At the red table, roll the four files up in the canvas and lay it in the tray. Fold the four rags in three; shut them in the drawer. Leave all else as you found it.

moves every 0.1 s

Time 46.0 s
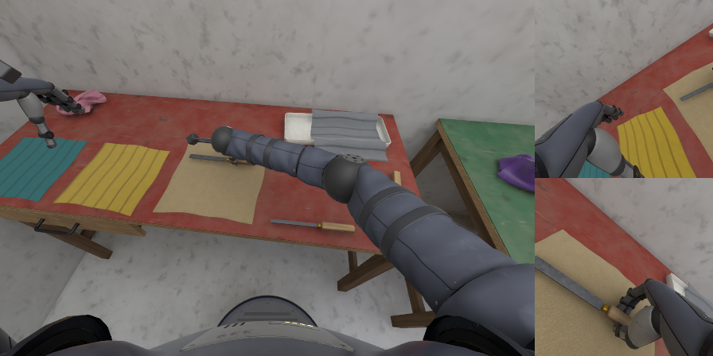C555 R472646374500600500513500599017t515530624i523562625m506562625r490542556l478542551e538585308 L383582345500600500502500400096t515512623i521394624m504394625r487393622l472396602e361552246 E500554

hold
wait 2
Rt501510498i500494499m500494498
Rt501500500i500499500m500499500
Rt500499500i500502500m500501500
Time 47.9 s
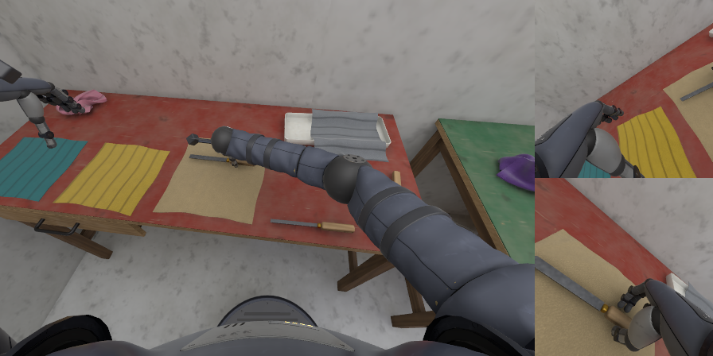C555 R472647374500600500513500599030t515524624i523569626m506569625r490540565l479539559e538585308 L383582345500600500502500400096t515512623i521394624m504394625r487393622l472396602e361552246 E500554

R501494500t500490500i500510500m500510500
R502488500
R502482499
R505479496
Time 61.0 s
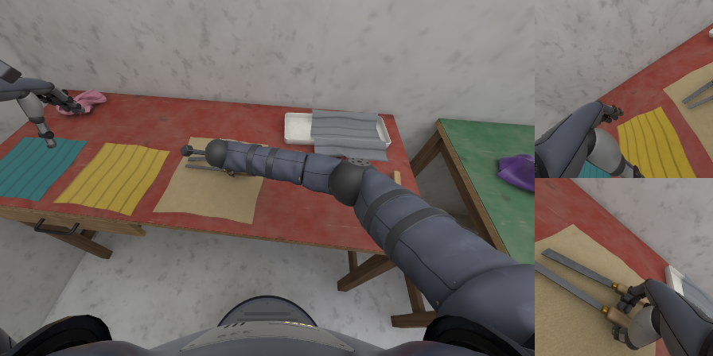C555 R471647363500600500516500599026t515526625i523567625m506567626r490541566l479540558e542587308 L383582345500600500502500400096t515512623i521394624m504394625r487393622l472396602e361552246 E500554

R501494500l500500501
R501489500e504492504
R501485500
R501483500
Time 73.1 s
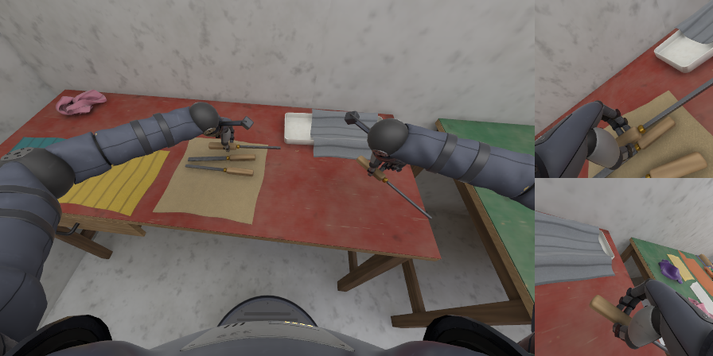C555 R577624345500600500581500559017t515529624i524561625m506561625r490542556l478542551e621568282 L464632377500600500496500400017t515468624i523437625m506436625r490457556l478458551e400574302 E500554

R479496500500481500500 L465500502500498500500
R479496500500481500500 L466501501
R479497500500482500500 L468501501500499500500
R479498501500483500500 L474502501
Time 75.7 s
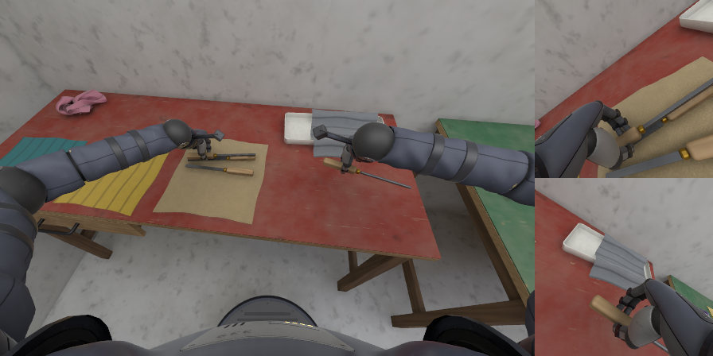C555 R555621347500600500538500592017t515529624i524561625m506561625r490542556l478542551e618567286 L444644377500600500504500400017t515468624i523437625m506436625r490457556l478458551e391577294 E500554

Lt499500500i500501500m500501500
Lt500501500i500498500m500498500
Lt500502500i500497500m500497500
Lt500503500i500496500m500496500
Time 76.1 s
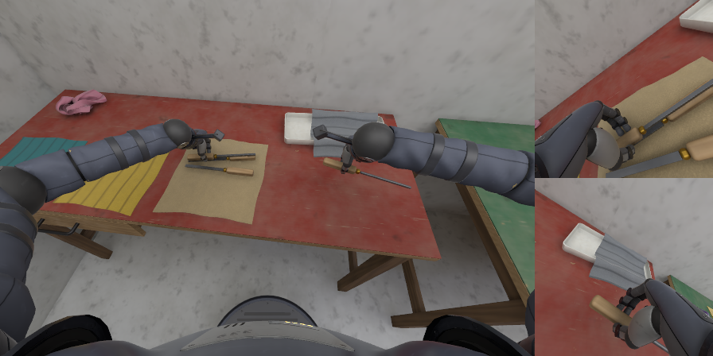C555 R555621347500600500538500592017t515529624i524561625m506561625r490542556l478542551e618567286 L444643377500600500504500400022t515471624i523434625m506434625r490457556l478458551e391577294 E500554

L500501499
Lt500503500r500502502l500501502
R499501499500499500500 Lr500501504l500501503
Lt500502500r500502507l501502506
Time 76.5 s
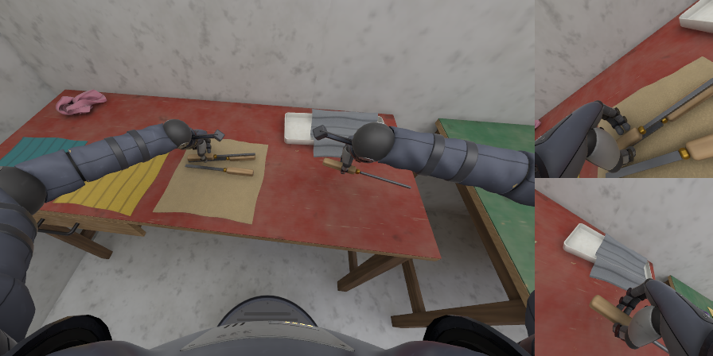C555 R555621346500600500538500593017t515529624i524561625m506561625r490542556l478542551e618567286 L444644377500600500504500400027t515474624i523432625m506432625r490458559l478459553e391577294 E500554

Ll501501503
Lr500500504
Lr500500502l500500502
Lr500500502
L500498500r500500502
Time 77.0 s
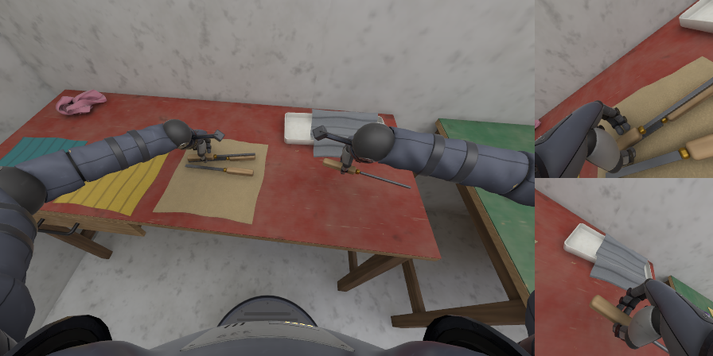C555 R555621346500600500538500593017t515529624i524561625m506561625r490542556l478542551e618567286 L444644377500600500504500400028t515475624i523432625m506432625r490459564l478460557e391577294 E500554

L500494500r500500502l500500502
L500489500
L500484500r500501501
L499481499l501501501
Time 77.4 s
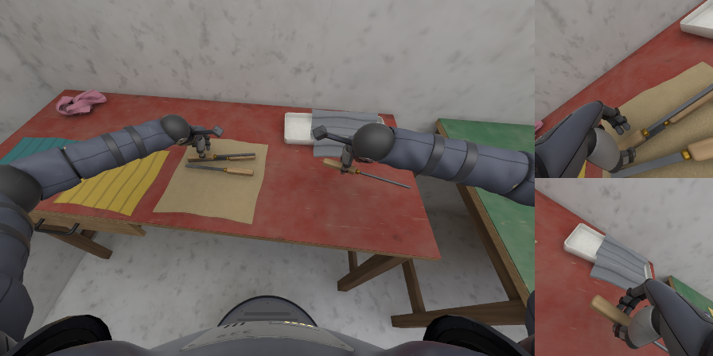C555 R555621346500600500538500593017t515529624i524561625m506561625r490542556l478542551e618567286 L444639377500600500504500400028t515475624i523432625m506432625r490459566l478460559e390575294 E500554

L497480499
R500500500 L493480499500502500500
L487480499500504500500
L481480499500506500500
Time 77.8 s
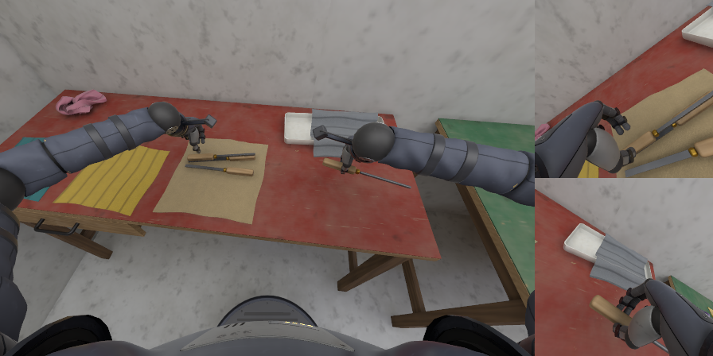C555 R555621346500600500538500593017t515529624i524561625m506561625r490542556l478542551e618567286 L441629376500600500501500400028t515475624i523432625m506432625r490460566l479461560e387571292 E500554

L476480498500507500500
L476482497500507500500e484485487
L479484498500506500500
L484489499500505500500
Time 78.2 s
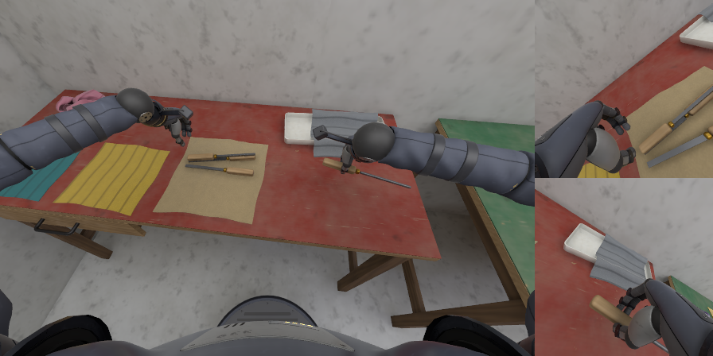C555 R555621346500600500538500593017t515529624i524561625m506561625r490542556l478542551e618567286 L431621376500600500491500400028t515475624i523432625m506432625r490460566l479461560e380565287 E500554

L489493499500504500500
L493496499
hold
hold
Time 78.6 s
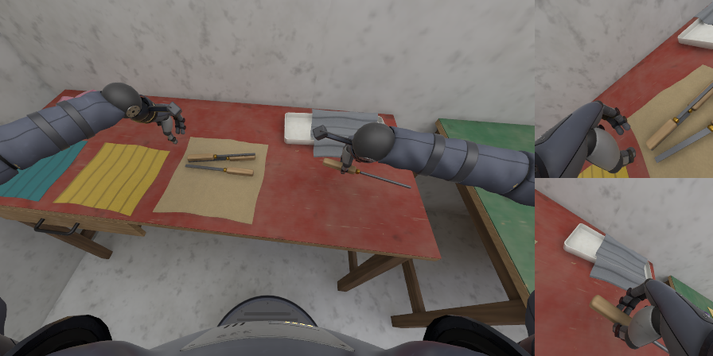C555 R555621346500600500538500593017t515529624i524561625m506561625r490542556l478542551e618567286 L428619375500600500487500401028t515475624i523432625m506432625r490460566l479461560e378564285 E500554

L500501500
hold
B501500505
B505500518
L499501500 B510500537
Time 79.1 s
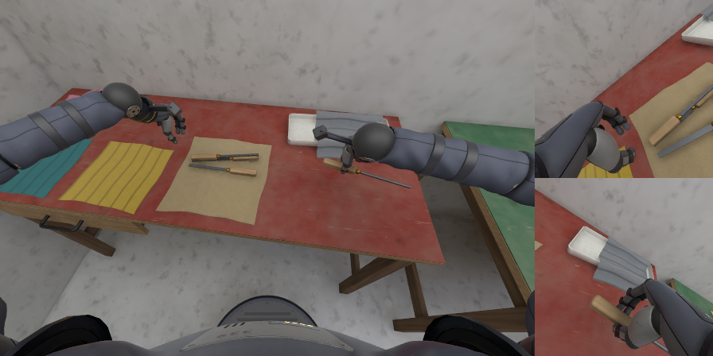C555 R555621347500600500538500593017t515529624i524561625m506561625r490542556l478542551e618567285 L428618376499600500487500401028t515475624i523432625m506432625r490460566l479461560e379564287 E500554

R498501502 L497502501 B514501552
B515501559
B515501558
L500500498 B513501549
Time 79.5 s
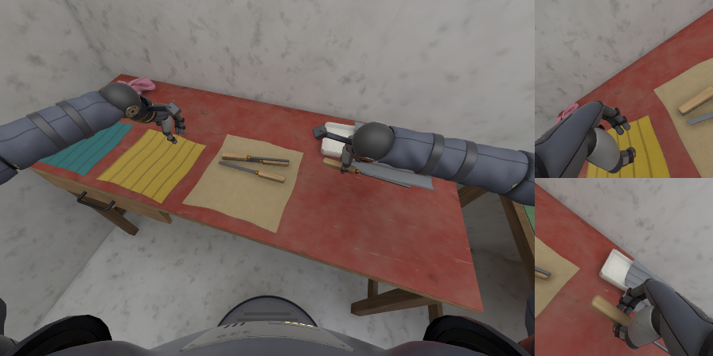C555 R555621346500600500538500593017t515529624i524561625m506561625r490542556l478542551e620567283 L428619375500600500487500401028t515475624i523432625m506432625r490460566l479461560e380564286 E500554

L501499498 B510500535
L502500499 B505500516
R502501499 L503500500
hold
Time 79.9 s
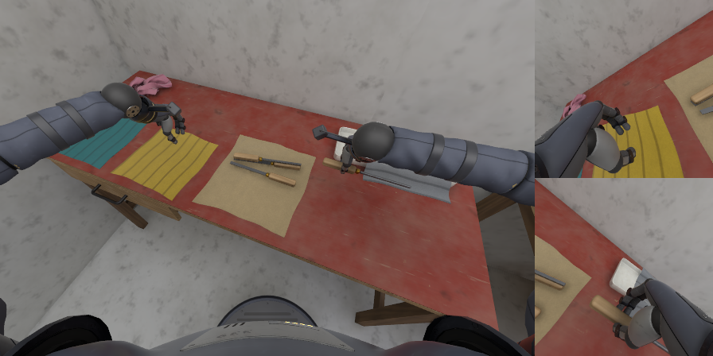C555 R555621347500600499538500593017t515529624i524561625m506561625r490542556l478542551e618567286 L428619375500600500487500401028t515475624i523432625m506432625r490460566l479461560e378564285 E500554

L501500499500500500500
hold
hold
Rt501521493i498489496m500490496r500501500
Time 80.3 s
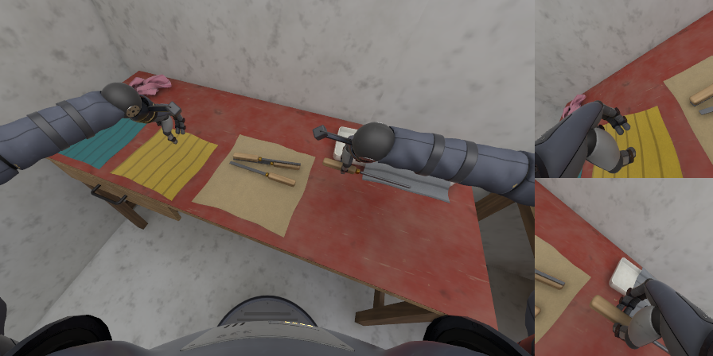C555 R555621347500600500538500593017t515529624i524561625m506561625r490542556l478542551e618567286 L428619375500600500487500401028t515475624i523432625m506432625r490460566l479461560e378564285 E500554

hold
hold
L500500500
L500501500
R497501501 L499501501
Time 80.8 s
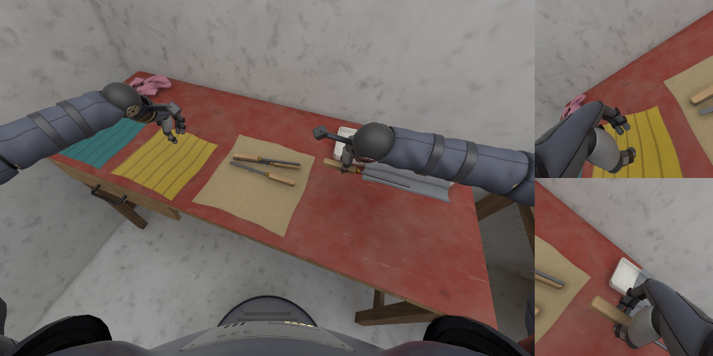C555 R555621347500600500538500593017t515529624i524561625m506561625r490543556l478542551e618567286 L428619375500600500487500401028t515475624i523432625m506432625r490460566l479461560e378564285 E500554

R492501502 L499501501500501500500
R486502503 L499500502
R481502505 L498500504500502500500
R475503507 L496500505500503500500
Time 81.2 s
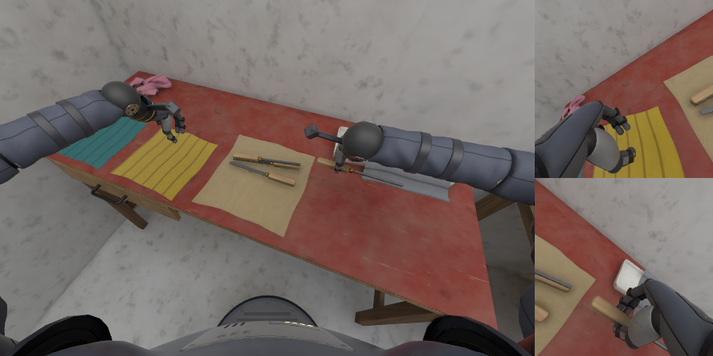C555 R549622348500600500538500593017t515529624i524561625m506561625r490543556l478542551e614569291 L427619377500600500485500401028t515475624i523432625m506432625r490460566l479461560e379564286 E500554

R469504508 L496500506500503500500
R463504509 L496499507500503500500
R460504511e466505525 L496499508500504500500
R459504512e463503524 L495499509500504500500
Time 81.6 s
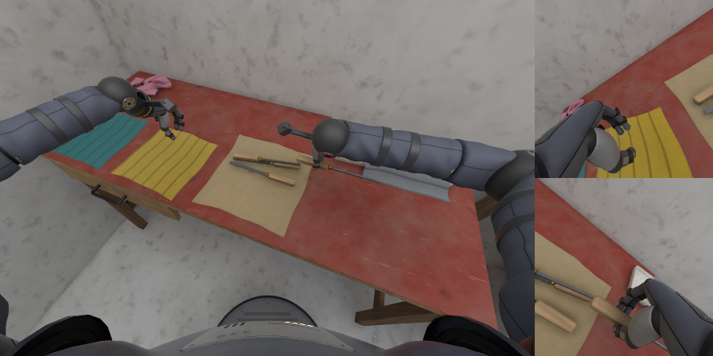C555 R534623352500600499538500593017t515529624i524561625m506561625r490543556l478542551e601572301 L425618380500600500480500402028t515475624i523432625m506432625r490460566l479461560e379563287 E500554

R458504511e462504521 L495499508500504500500
R458505511e462505518 L495499508501504500500
R458505511e460506516 L495500508500504500500
R458504511e459504514 L495500508500504500500
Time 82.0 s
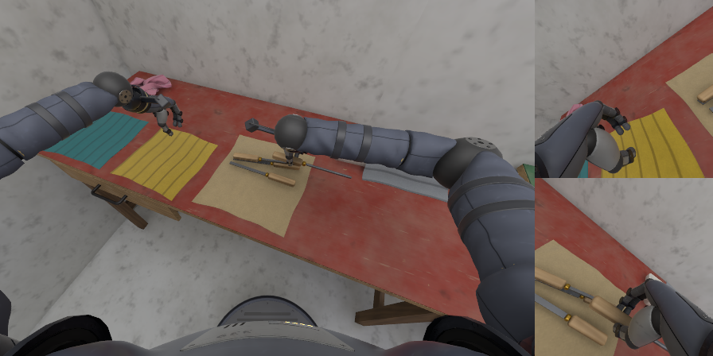C555 R516625357500600499538501593017t515529624i524561625m506561625r490543556l478542551e583574309 L423617383500600500474500403028t515475624i523432625m506432625r490460566l479461560e381563289 E500554

R458504511t503521493e459502512 L495499508500504500500
R458504511e459502509 L495499508500504500500
R458505511e457501507 L496499508500504500500
R460504511 L496499508500504500500
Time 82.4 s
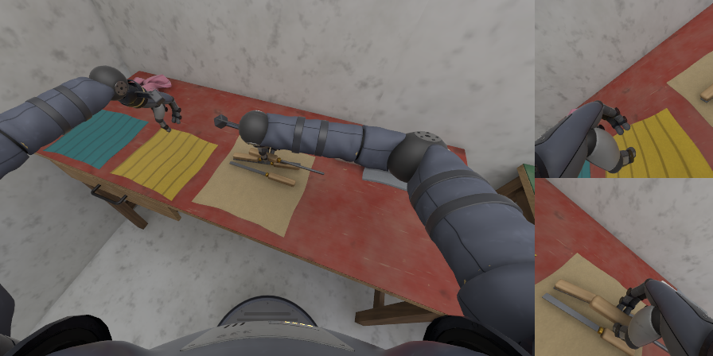C555 R497627362500600499538501593017t515529624i524561625m506561625r490543556l478542551e565575314 L421617387500600500468500405028t515475624i523432625m506432625r490460566l479461560e383564291 E500554

R463504510 L496500507500504500500
R468505508 L496500506500503500500
R474508506 L497500505500503500500
R482512504 L499500503
